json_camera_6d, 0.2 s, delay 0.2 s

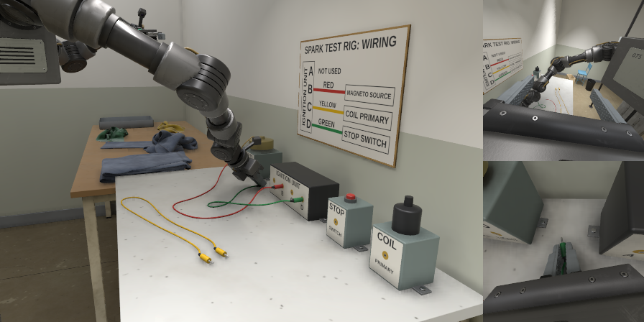R 65 72 1211, 55 58 61, 63 19 -75, 11. L -328 -424 1224, 41 31 -86, -91 15 -38, 110. Base. Camera 383, 0 -97 -25
{"right": {"position": [0.065, 0.072, 1.211], "rotation": [0.548, -0.795, 0.260, 0.634, 0.191, -0.750], "gripper": 0.011}, "left": {"position": [-0.328, -0.424, 1.224], "rotation": [-0.008, -0.938, -0.347, -0.913, 0.148, -0.381], "gripper": 0.110}, "base": [0.000, 0.000, 0.000]}

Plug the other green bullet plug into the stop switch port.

{"right": {"position": [0.050, 0.063, 1.200], "rotation": [0.550, -0.793, 0.262, 0.636, 0.194, -0.747], "gripper": 0.000}, "left": {"position": [-0.328, -0.424, 1.225], "rotation": [-0.007, -0.938, -0.346, -0.913, 0.148, -0.381], "gripper": 0.110}, "base": [0.000, 0.000, 0.001]}
